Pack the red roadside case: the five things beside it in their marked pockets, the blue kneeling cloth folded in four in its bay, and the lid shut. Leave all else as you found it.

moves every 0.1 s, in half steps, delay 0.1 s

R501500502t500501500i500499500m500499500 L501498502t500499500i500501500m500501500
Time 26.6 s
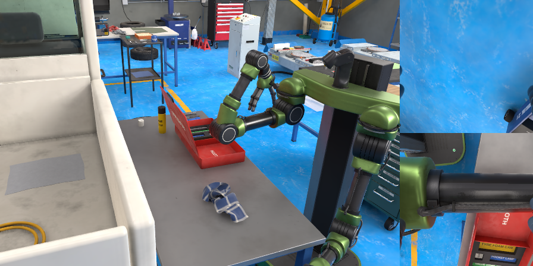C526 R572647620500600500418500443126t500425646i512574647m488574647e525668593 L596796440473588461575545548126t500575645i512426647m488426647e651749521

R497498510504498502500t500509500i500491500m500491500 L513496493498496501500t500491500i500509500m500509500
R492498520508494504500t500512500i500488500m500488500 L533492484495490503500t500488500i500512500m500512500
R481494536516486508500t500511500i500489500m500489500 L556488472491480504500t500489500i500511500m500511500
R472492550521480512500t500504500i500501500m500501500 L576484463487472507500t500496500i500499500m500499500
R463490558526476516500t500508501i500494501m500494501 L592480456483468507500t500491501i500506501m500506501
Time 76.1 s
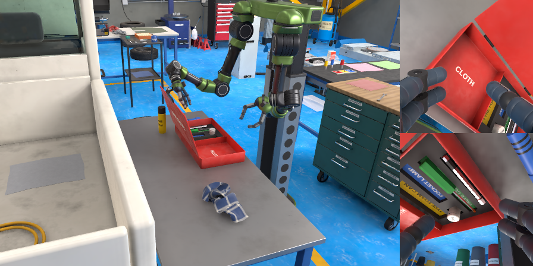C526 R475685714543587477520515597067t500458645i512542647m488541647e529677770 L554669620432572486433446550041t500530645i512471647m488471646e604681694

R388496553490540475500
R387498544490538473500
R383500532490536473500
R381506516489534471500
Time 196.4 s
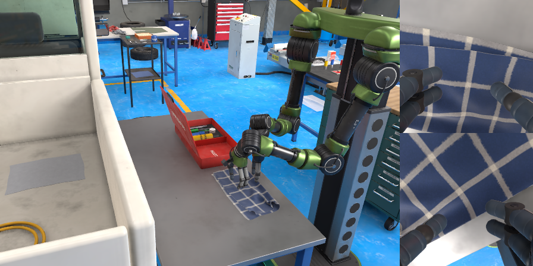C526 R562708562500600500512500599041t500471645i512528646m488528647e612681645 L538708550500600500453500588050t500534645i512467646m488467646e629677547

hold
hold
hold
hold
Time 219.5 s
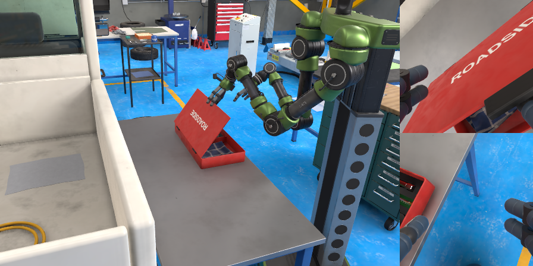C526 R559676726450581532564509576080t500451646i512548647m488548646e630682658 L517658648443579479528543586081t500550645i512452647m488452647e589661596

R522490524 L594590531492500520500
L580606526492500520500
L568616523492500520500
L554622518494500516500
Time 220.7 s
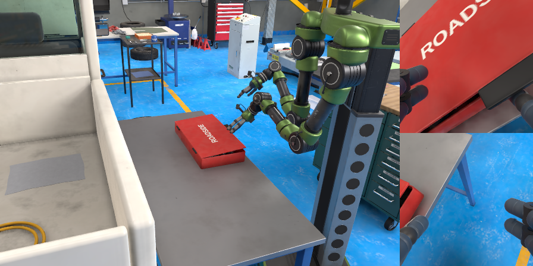C526 R564674732447577536563507578080t500451646i512548647m488548646e629682660 L541700658429564472517554582080t500549646i512452647m488452647e614676583

L500528497
L499524496t500498500
L500520497
L500514497
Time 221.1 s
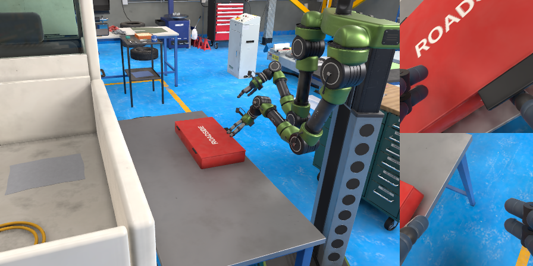C526 R564674732447577536563507578080t500451646i512548647m488548646e629682660 L541705658429564473517554582080t500549646i512452647m488452647e615676582

Lt500500499
Lt500501500
hold
Lt500501500
hold
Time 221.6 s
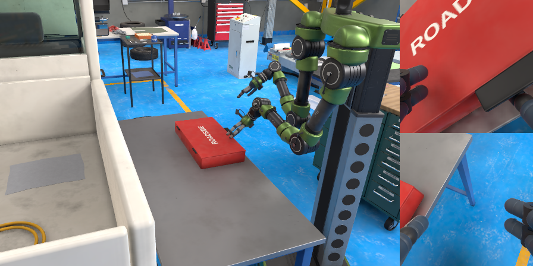C526 R564674732447577536563507578080t500451646i512548647m488548646e629682660 L541707658429565473517554582080t500549646i512452647m488452647e615676582

L507498500
L518498504
L533494506
L548486505
L555466490
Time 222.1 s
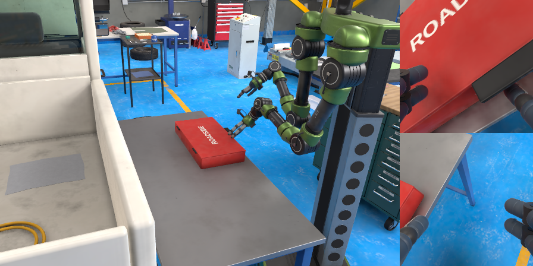C526 R563674732447577536563507578080t500451646i512548647m488548646e629682660 L543707658429565473517554582080t500549646i512452647m488452647e615676582

L557442469
L554422444
L550414422
L544412407
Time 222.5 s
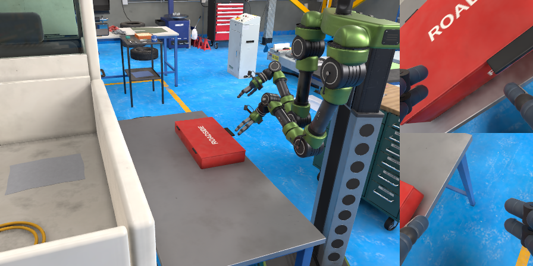C526 R564674732447577536563507578080t500451646i512548647m488548646e629682660 L552698654429565473518554583080t500549646i512452647m488452647e619678578

L541414399
L540416398
L540418398
L536426406
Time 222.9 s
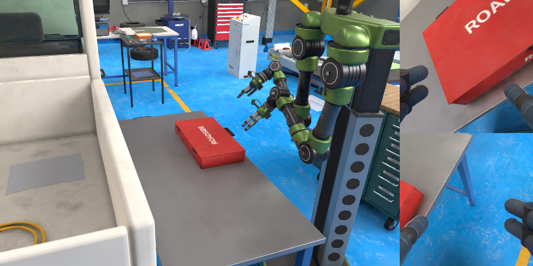C526 R564674732447577536563507578080t500451646i512548647m488548646e629682660 L559684638429565474518553583080t500549646i512452647m488452647e623680569

L529440423
L520460446
L511478470
hold
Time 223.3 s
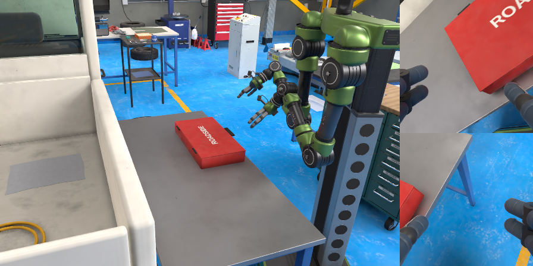C526 R564674732447577536563507578080t500451646i512548647m488548646e629682660 L563675627429565474518553583080t500549646i512452647m488452647e625681563

L502496496498500501500
hold
hold
hold
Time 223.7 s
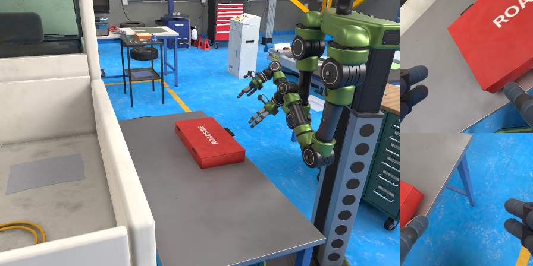C526 R564674732447577536563507578080t500451646i512548647m488548646e629682660 L563675626428564473518554582080t500549646i512452647m488452647e625681563

hold
hold
hold
hold
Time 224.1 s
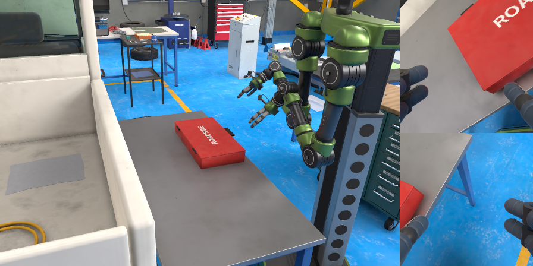C526 R564674732447577536563507578080t500451646i512548647m488548646e629682660 L563675626428564473518554582080t500549646i512452647m488452647e625681563

done
